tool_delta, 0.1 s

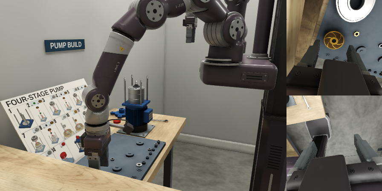R 266 24 1300, -1 100 0, 37 0 93, 94. L -128 386 591, 1 100 1, 13 -1 99, 68. Base. Camera 1180, 0 26 97, 100 0 0

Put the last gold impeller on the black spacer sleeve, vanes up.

R500500500 L500501505
